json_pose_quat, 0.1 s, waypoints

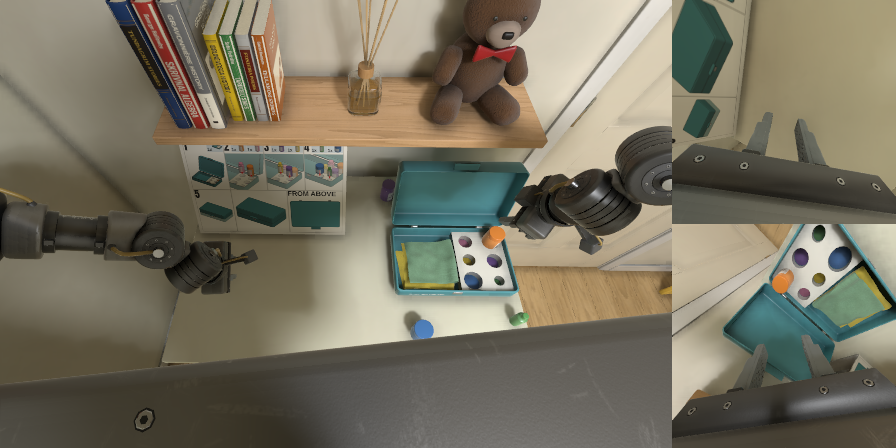R 429 -411 1062, 49 -5 -87, -63 67 -39, 49. L 435 221 886, 37 -4 -93, -93 7 -37, 32. Base. Head -6 60. Camera 116 -7 1619, 49 -5 -87, -10 -99 0
{"right": {"position": [0.429, -0.411, 1.062], "rotation": [0.219, -0.388, 0.886, -0.127], "gripper": 0.049}, "left": {"position": [0.435, 0.221, 0.886], "rotation": [0.124, -0.669, 0.719, -0.142], "gripper": 0.032}, "base": [0.000, 0.000, 0.000], "head": [-0.101, 1.052]}

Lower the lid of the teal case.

{"right": {"position": [0.448, -0.403, 1.063], "rotation": [0.254, -0.318, 0.905, -0.122]}, "base": [0.001, 0.000, -0.001], "head": [-0.092, 1.042]}
